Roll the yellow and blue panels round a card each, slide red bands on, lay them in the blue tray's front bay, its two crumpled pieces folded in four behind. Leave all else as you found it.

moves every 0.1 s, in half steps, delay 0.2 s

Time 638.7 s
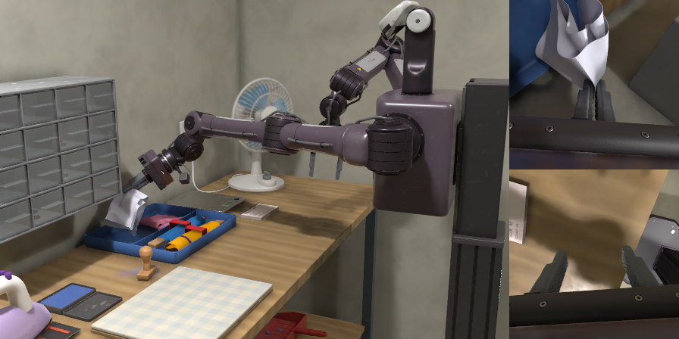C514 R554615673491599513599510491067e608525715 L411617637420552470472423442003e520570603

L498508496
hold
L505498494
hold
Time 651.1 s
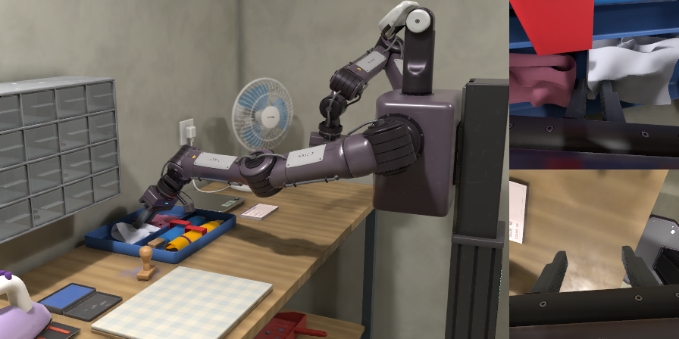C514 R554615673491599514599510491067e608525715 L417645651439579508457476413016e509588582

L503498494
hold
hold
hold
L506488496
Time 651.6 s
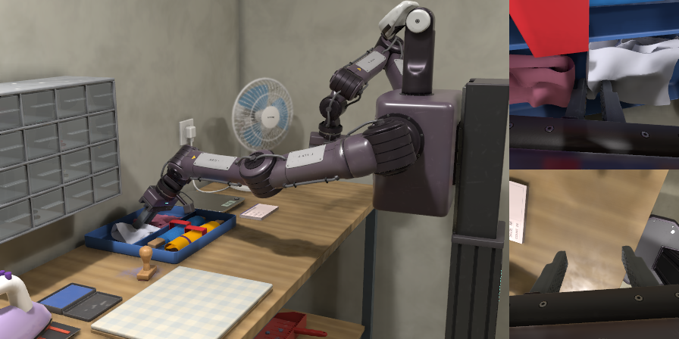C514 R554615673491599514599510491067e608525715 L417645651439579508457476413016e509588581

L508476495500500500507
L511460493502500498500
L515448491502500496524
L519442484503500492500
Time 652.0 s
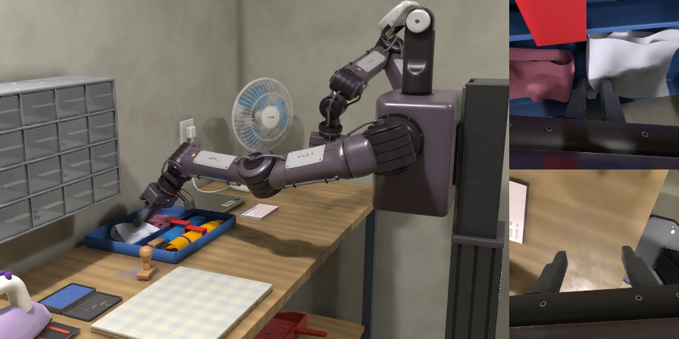C514 R554615673491599513599510491067e608525715 L419641650439579508457476413016e508588579

L523442482505498488540
L528450474507498483537
L538456469504498480540e494482497
L541464464502496478531e496478504
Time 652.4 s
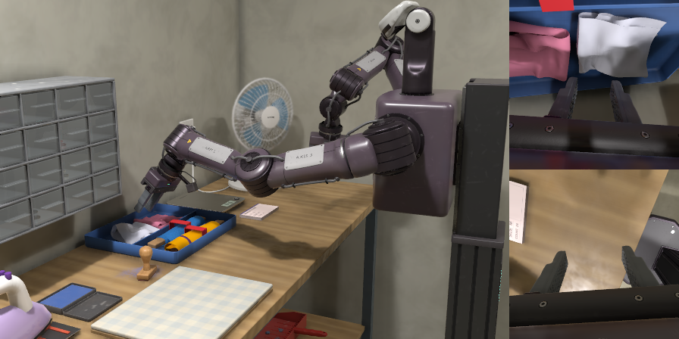C514 R554615673491599513599510491067e608525715 L423629647446583511456483412055e506586575

L543466468502496478525e494478504
L536478475502498482500e499482508
L523486484501500488500
L513494491
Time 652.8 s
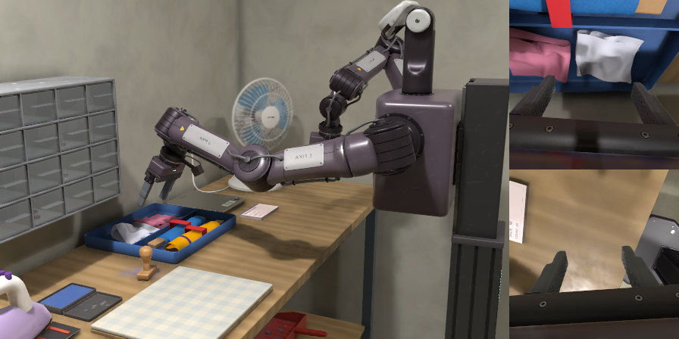C514 R554615673491599513599510491067e608525715 L431622641458590512456492411094e505583575

hold
hold
hold
hold
hold
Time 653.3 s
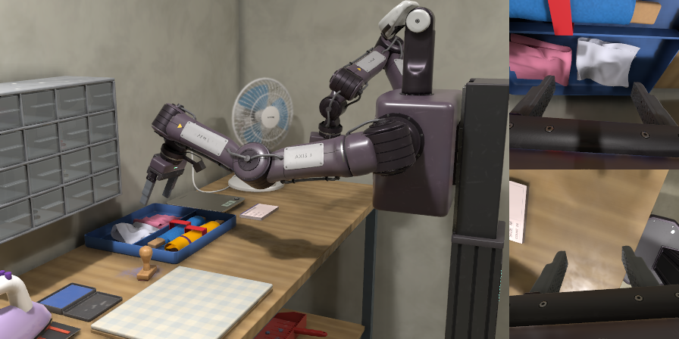C514 R554615673491599514599510491067e608525715 L432621640461591512456492411094e505582576

L504498496498506500500
L506498496494514502500
L506498496492518503500
L506498496490520503500
L506496496490520505500
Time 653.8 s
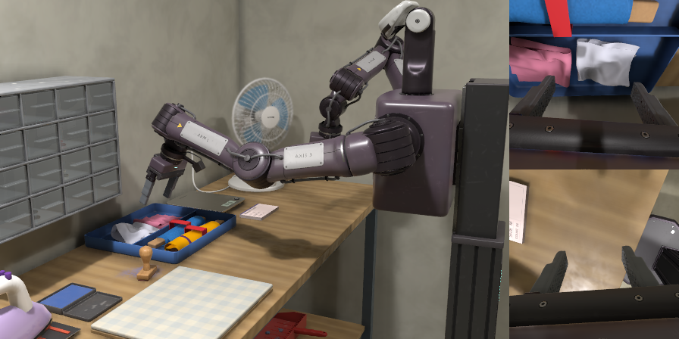C514 R554615673491599514599510491067e608525715 L433621640461591512450489414094e505582575

L508498495490520505500
L508500495490522503500
L506498496490522503500
L504496496490524505500e504512504
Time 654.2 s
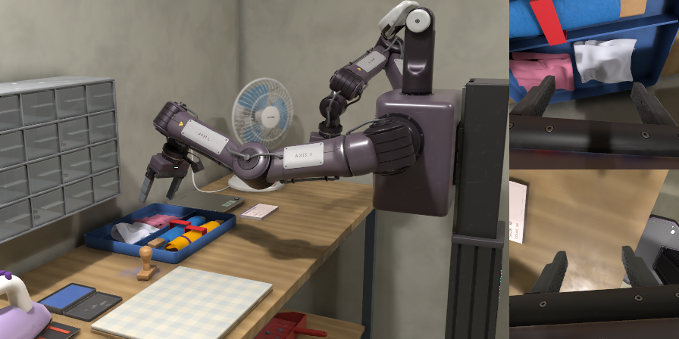C514 R554615673491599514599510491067e608525715 L434621639460591511437482424094e504582575

L505498494488524505500e509526507
L506500496488524505500e509524507
L506498498488526505500e506516505
L506498496488526505500e506514505
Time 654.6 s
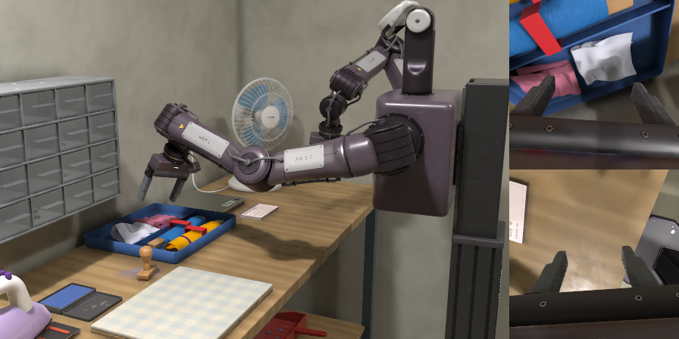C514 R554615673491599514599510491067e608525715 L434621638459591511426474439094e506586576

L505498494488526505500
L506498496486528505500e504510502
L504498496486528505500
L504498496486528505500e502508500
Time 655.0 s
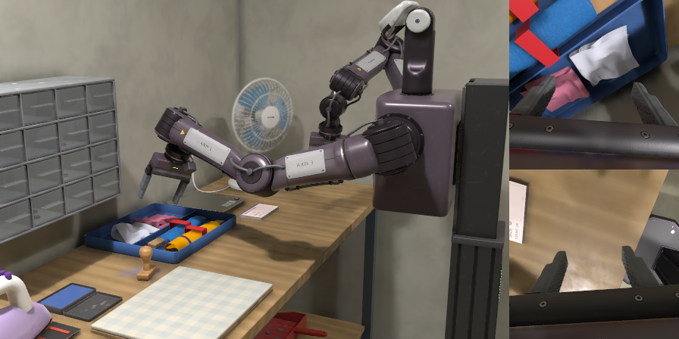C514 R554615673491599514599510491067e608525715 L435621638458590511416466458094e507589576

L502498496486528505500
L504498498486530505500e502506500
L504498496486530505500
L504500496484530505500
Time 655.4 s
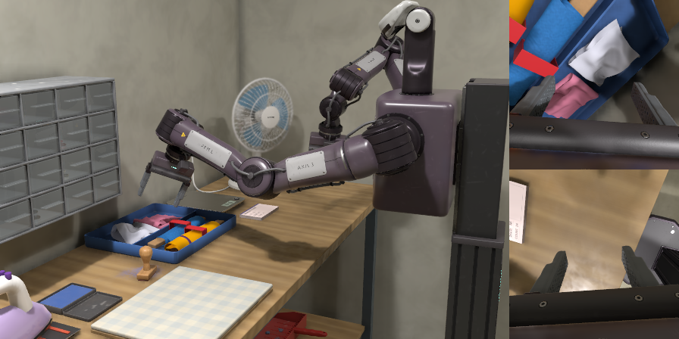C514 R554615673491599514599510491067e608525715 L434621638457590511411459481094e507590576

L502498496485530507500e498500494
L500498496484530505500e500504498
L499500494484530505500e502508498
L500498496484530505500e502508498
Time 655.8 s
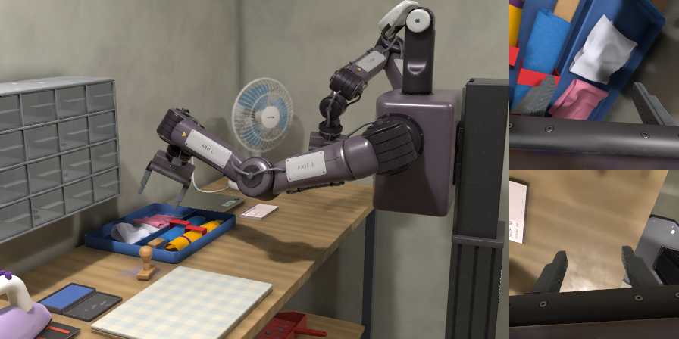C514 R554615673491599514599510491067e608525715 L435621638455589511411455507094e507590575

L500500496485530507500
L498500496483532507500e502506496
L498500494482532506500
L498500496482530506500e500504498
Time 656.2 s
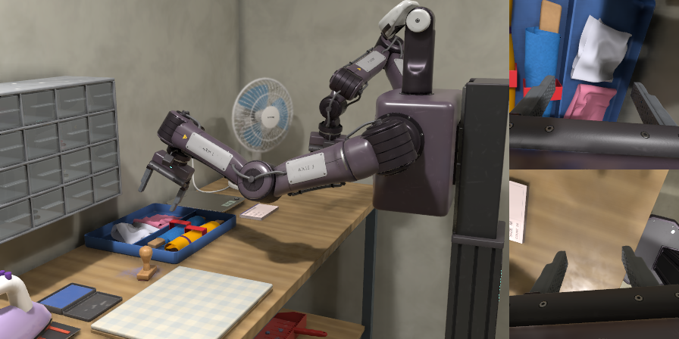C514 R554615673491599513599510491067e608525715 L434621637454588510418453534094e508592575

L496500496483530507500e502508498
L496502498482530506500
L496500496482530506500e500502496
L496500494483530507500
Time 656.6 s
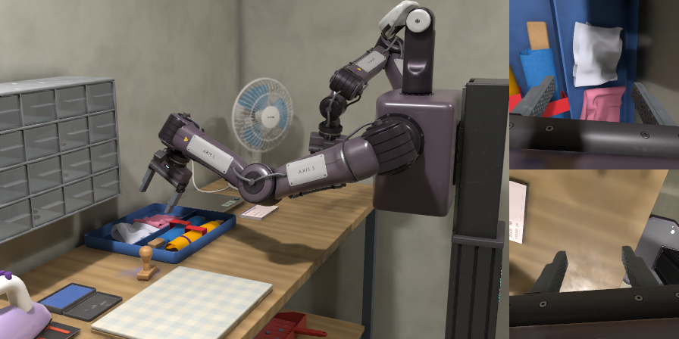C514 R554615673491599514599510491067e608525715 L432622637452587509431456558094e508593574

L496502496483530507500e499504492
L494500497482530506500
L496502498482530506500
L494502497482530506500
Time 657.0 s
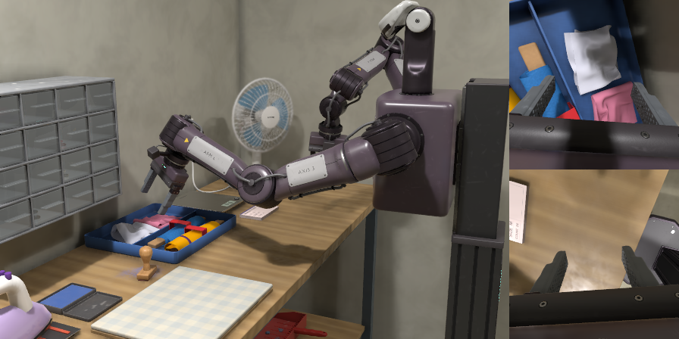C514 R554615673491599514599510491067e608525715 L431623637450586508449463577094e507594573

L494500497482528506500
L492500499482528506500
L490502499482528506500
L488502499482528506500
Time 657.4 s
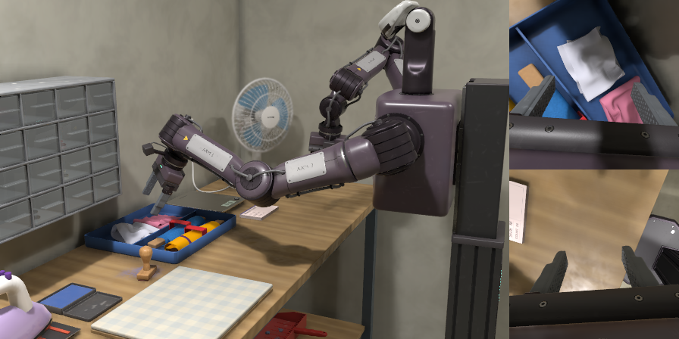C514 R554615673491599514599510491067e608525715 L429623637449585507469473591094e506591571

L488504499482526506500
L488502501484526505500
L486502501484526505500
L486502499484524505500
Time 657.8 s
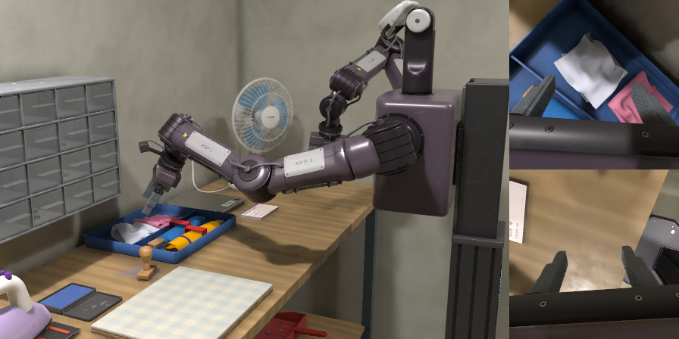C514 R554615673491599514599510491067e608525715 L425624637447584506490486598094e504587570

L486502499484524505500
L486504501484524505500
L484502501484522505500
L484502503486522505500
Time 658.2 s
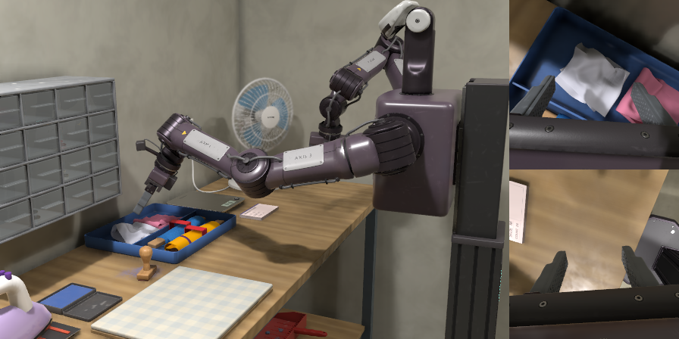C514 R554615673491599514599510491067e608525715 L422626638445583506509498600094e503584570

L484502503486522505500
L486502501486520505500
L486502501486520505500
L486502501488520505500
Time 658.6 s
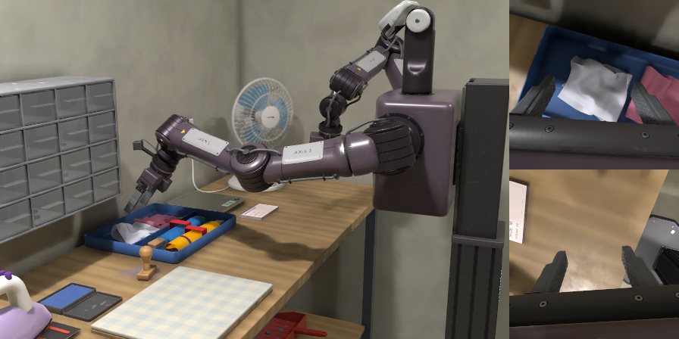C514 R554615673491599514599510491067e608525715 L418627639443582506526510596094e503581572

L488502501488518503500
L488502501490516503500
L490502501490514503500
L496502498494510502500
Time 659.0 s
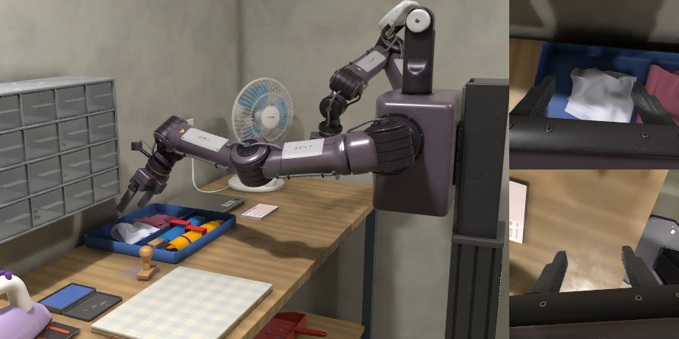C514 R554615673491599514599510491067e608525715 L414627639442581507539520590094e504578574

hold
hold
hold
L504502504502500500493
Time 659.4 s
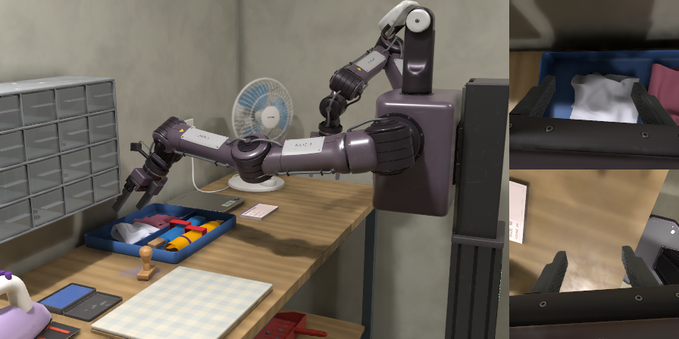C514 R554615673491599514599510491067e608525715 L413628640441580508544524587094e504577575

L505506512506500498500
L508512521510500497500
L510516527512500497500
L508522525512500497493
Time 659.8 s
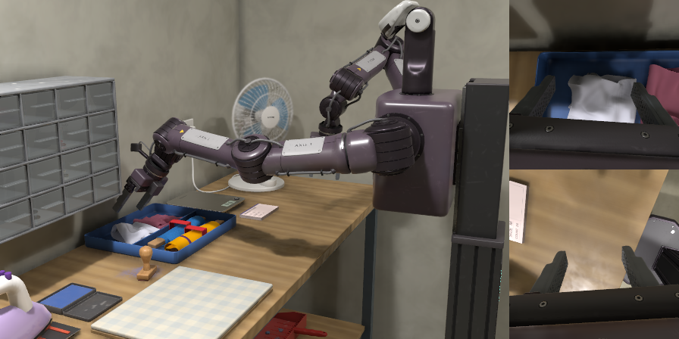C514 R554615673491599514599510491067e608525715 L413629642442581510544521587087e504578576

L504526522512500497500
L502530518512500497493
L501534512510500499500
L502538504506500499493
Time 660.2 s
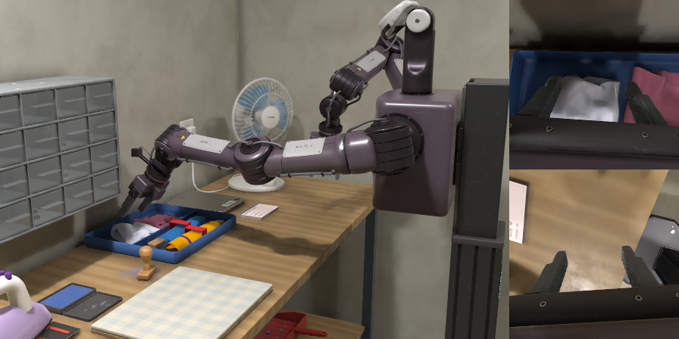C514 R554615673491599514599510491067e608525715 L414635648444581517544512589074e506580579

L504536498
L504528498502502500493
L504520496
L504508496500500502493
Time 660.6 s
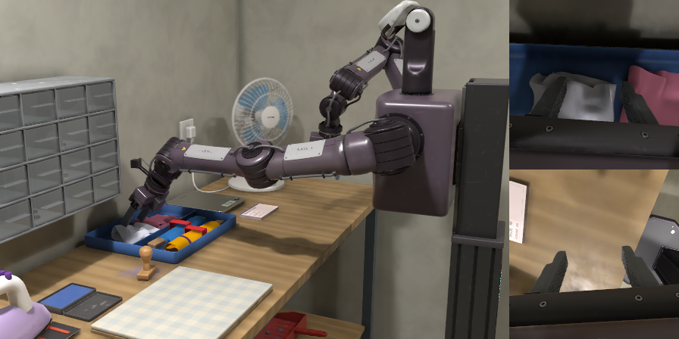C514 R554615673491599514599510491067e608525715 L413643650444581520544508589060e507583580

hold
L504498496500500500493
hold
L504496496500500500493
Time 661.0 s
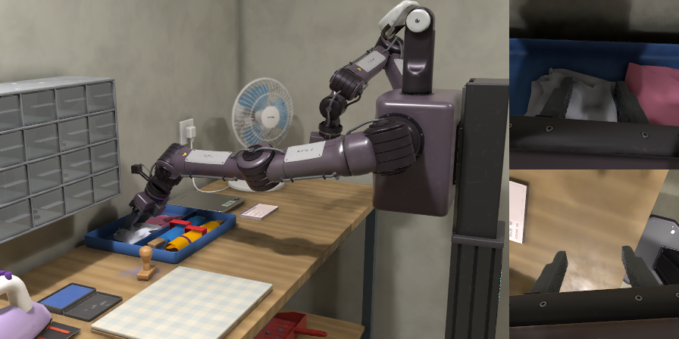C514 R554615673491599514599510491067e608525715 L413645649444580520545509589046e507584580

hold
L506498496502500500493
hold
L504498496500500500493
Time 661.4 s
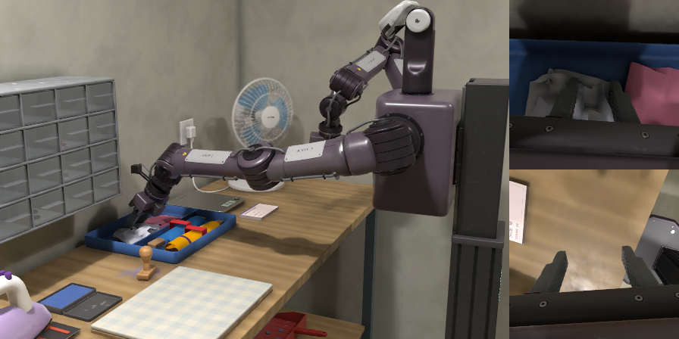C514 R554615673491599514599510491067e608525715 L413645649444580520545509589032e507584580

hold
L504496498500500500493
hold
L504498496500500500495
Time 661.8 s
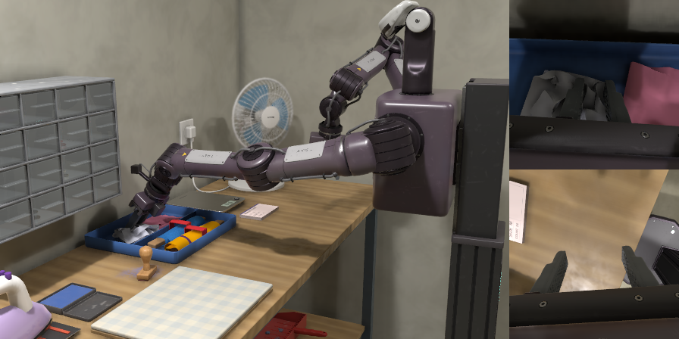C514 R554615673491599514599510491067e608525715 L413645649444581520545508589018e507583581

hold
L506498496
hold
hold
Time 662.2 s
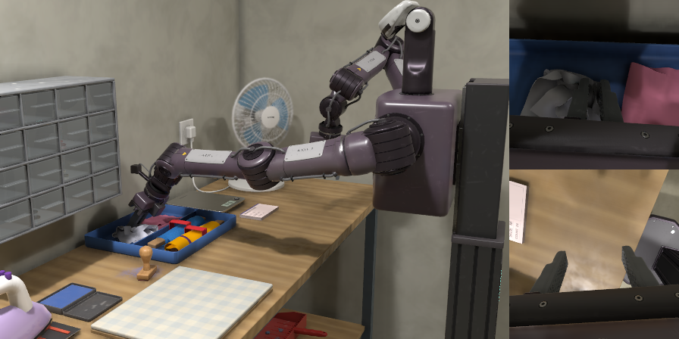C514 R554615673491599514599510491067e608525715 L413645649444581520545508589013e507583581

hold
hold
L504498496500500500507
hold
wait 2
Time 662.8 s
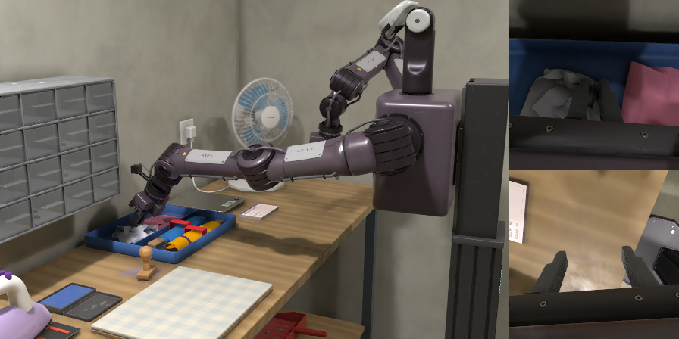C514 R554615673491599514599510491067e608525715 L413645649444581520545509589014e507583581

L504498498500500500507
hold
hold
L506496496
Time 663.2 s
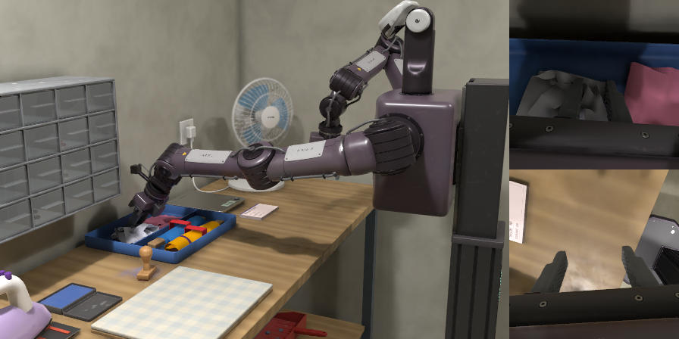C514 R554615673491599514599510491067e608525715 L413645650445581520545509589027e507583581

L505496494502500502507
L503498492
L499498488500500500506
L499496490
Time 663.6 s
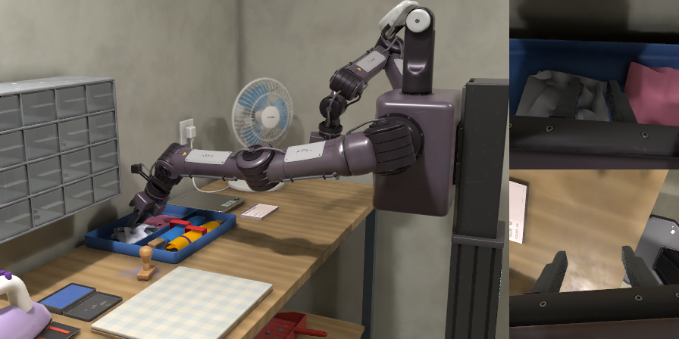C514 R554615673491599514599510491067e608525715 L413645649444580521545508589034e507584579

L501496492500500500507
L501496490
L501498488500500500506
L501498488
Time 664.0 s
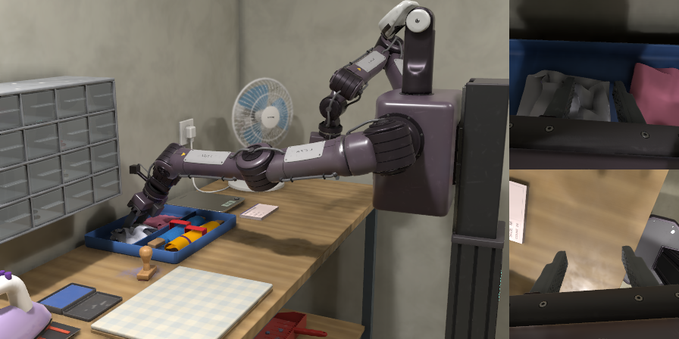C514 R554615673491599513599510491067e608525715 L412645648444580520545508589047e506584579

L501496490
L501496490
L499496490
L499498490
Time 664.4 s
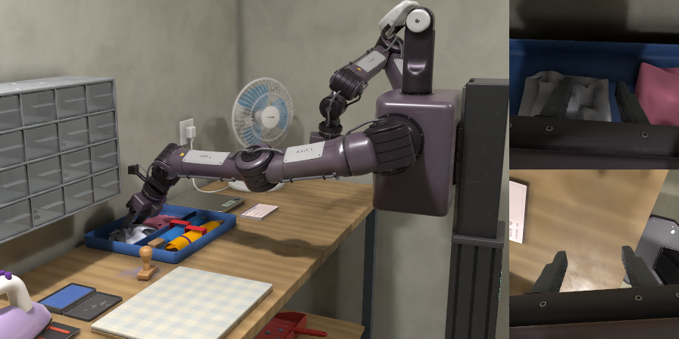C514 R554615673491599514599510491067e608525715 L411645646444580520545509589053e506584578

L501498492
hold
hold
hold
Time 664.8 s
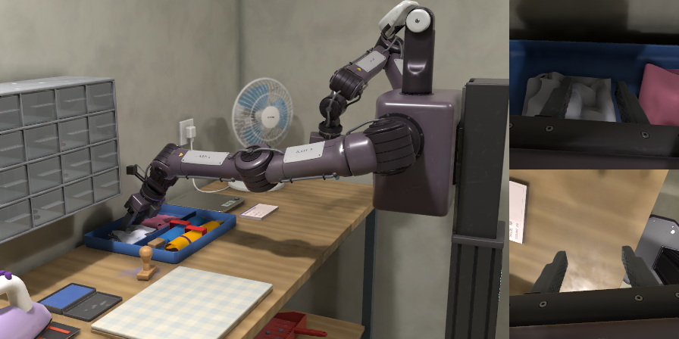C514 R554615673491599514599510491067e608525715 L411645645444580520545509589053e506584577

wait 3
L506490496
L505480494
L505472494
L505464492
L507462487
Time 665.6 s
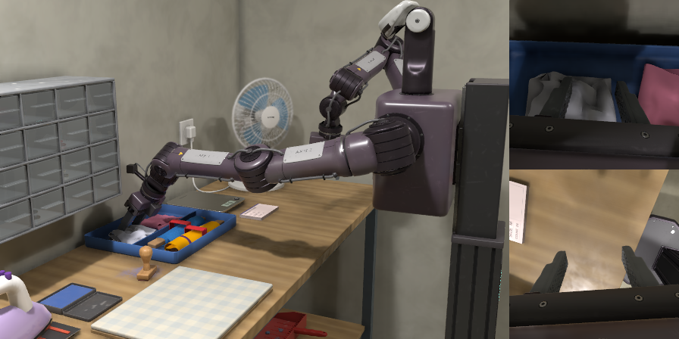C514 R554615673491599514599510491067e608525715 L411642645444580520545509589053e505583576

L509464485
L509474485
L507482489
L503490494
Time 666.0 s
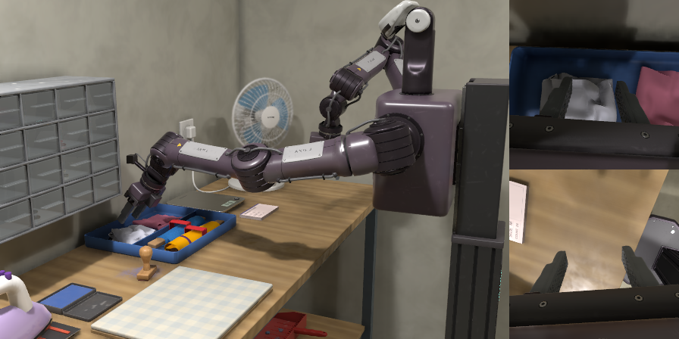C514 R554615673491599514599510491067e608525715 L412635643444580520545509589053e503582571

hold
hold
L504498498
hold
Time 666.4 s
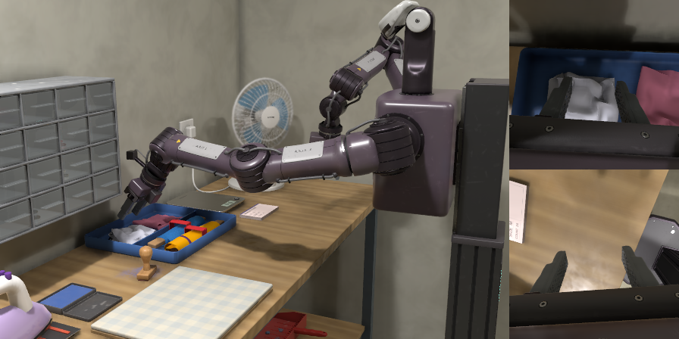C514 R554615673491599514599510491067e608525715 L412633642444580520545509589053e503582571

L504500498500500500493
L504500502
L502502504
L502502506
L503502508
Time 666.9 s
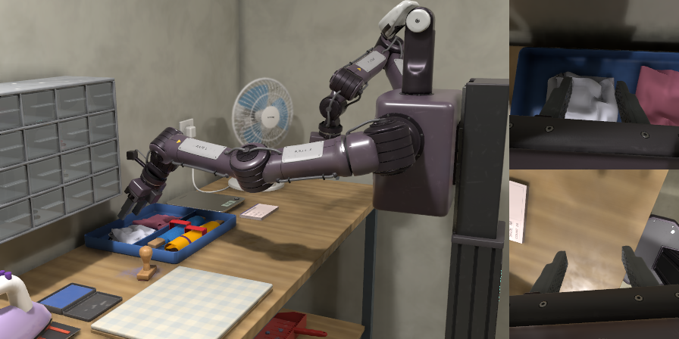C514 R554615673491599514599510491067e608525715 L412634643444581520545509589053e503582571

L503502508500500500493
L502502506
L502500502502498500493
hold
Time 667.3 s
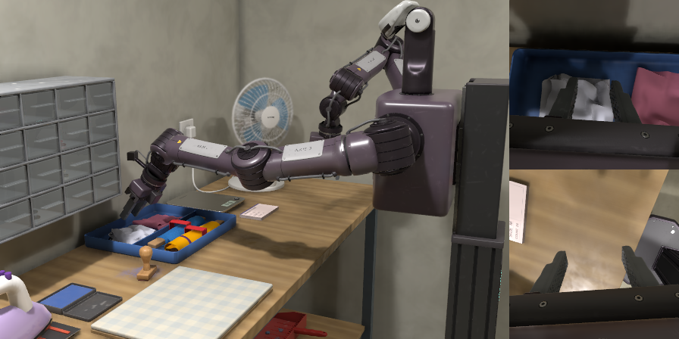C514 R554615673491599514599510491067e608525715 L412635645444581520545509589039e504581574

L504498498500500500493
hold
L504498498500500502493
hold
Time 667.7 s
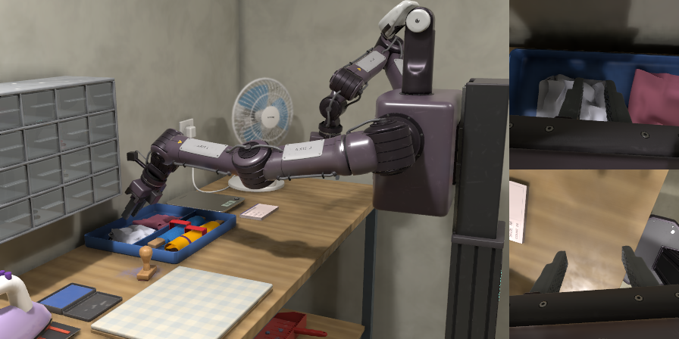C514 R554615673491599514599510491067e608525715 L412635645444581520544508589025e504581575

L504498496500500500496
hold
hold
hold
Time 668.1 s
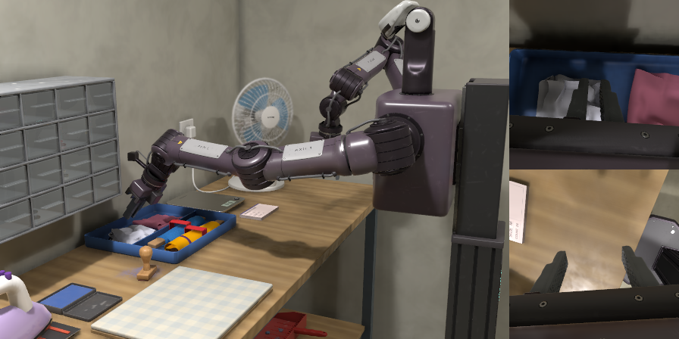C514 R554615673491599514599510491067e608525715 L412635645444580520544508589014e504581574

L504504498
L504512498
L504522498
L502528498
L502530498
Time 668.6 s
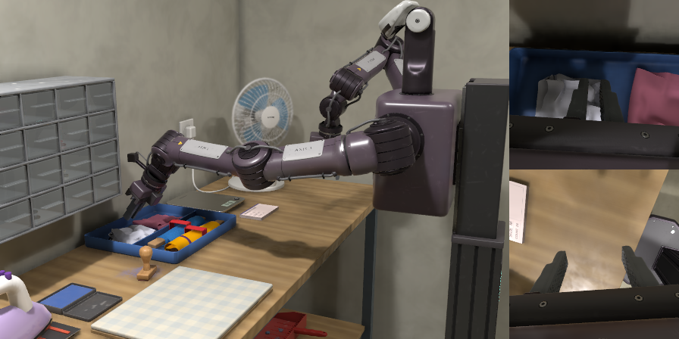C514 R554615673491599514599510491067e608525715 L412637645444580520544508589014e504582575

L502528498
L502522496
L504516496
hold
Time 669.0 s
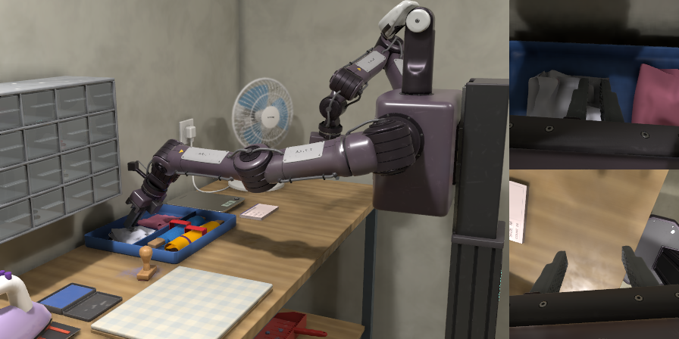C514 R554615673491599514599510491067e608525715 L412644645444581520544508589014e506584576

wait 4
L504500496
hold
L504502498
L504502498
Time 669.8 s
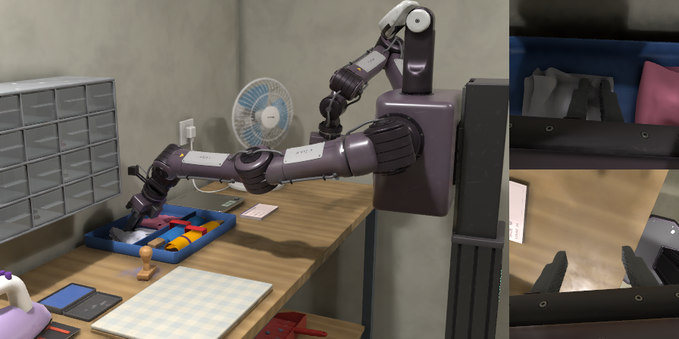C514 R554615673491599514599510491067e608525715 L412645645444580520544508589014e506585576

L504502498
L504502496
hold
hold
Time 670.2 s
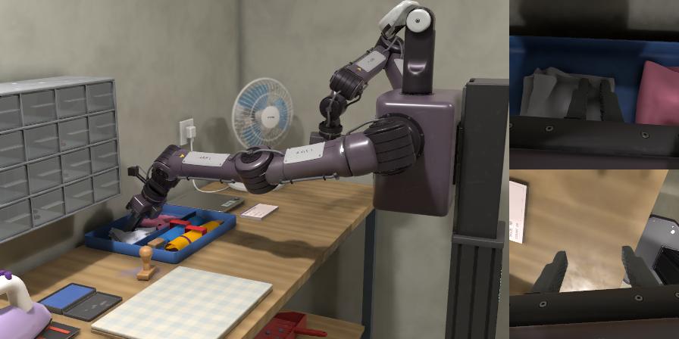C514 R554615673491599514599510491067e608525715 L412646645444580520544508589014e506585577

hold
hold
L504504496
hold
L504502498500500500506
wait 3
L504500496500500498507
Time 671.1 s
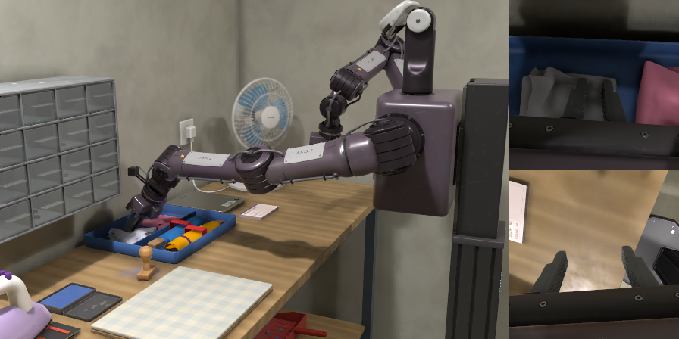C514 R554615673491599514599510491067e608525715 L411646645444580520544508589019e506585577

L503500492
L501502492500500500507
L501502488
L501502490500502500507
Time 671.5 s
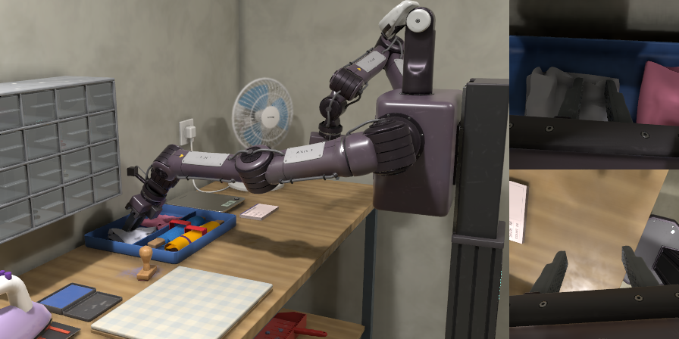C514 R554615673491599514599510491067e608525715 L411646645444580520544508589033e506584576

L499502488
L499502488498500500506
L499502488
L501504488500500500507
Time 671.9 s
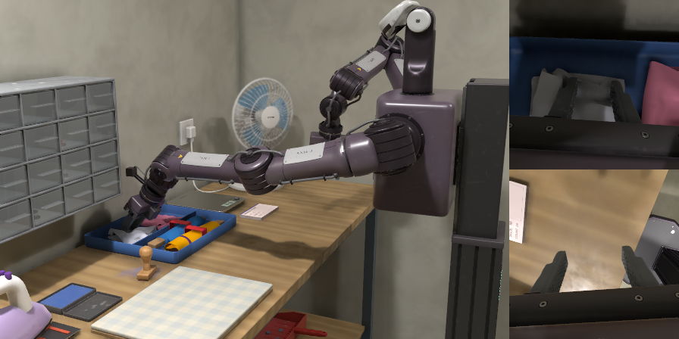C514 R554615673491599514599510491067e608525715 L410645643444580521545508589046e505585575

L499504486
L501502488498500500506
L499502488
L501504490498500498507
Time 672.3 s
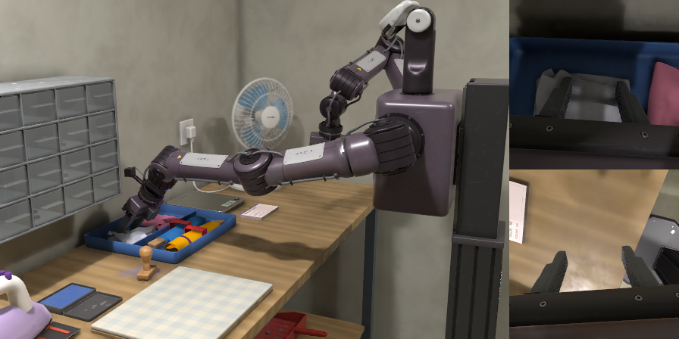C514 R554615673491599514599510491067e608525715 L410645642444580521545508589059e505585574

L501504488
L501502488500500500507
L499502486
L499504488498500500506
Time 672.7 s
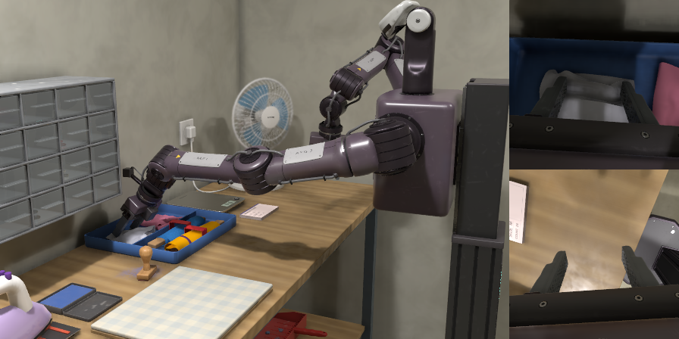C514 R554615673491599513599510491067e608525715 L409645640444580521545508589073e505585573

L501502488
L501502488498500500507
L499504488
L501504490498500500506
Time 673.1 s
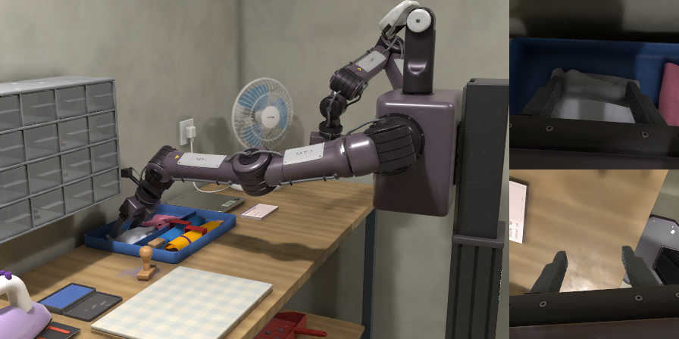C514 R554615673491599514599510491067e608525715 L408645639444580521545508589086e504585572

L501502488
L499502488498500500507
L499502486
L501502488
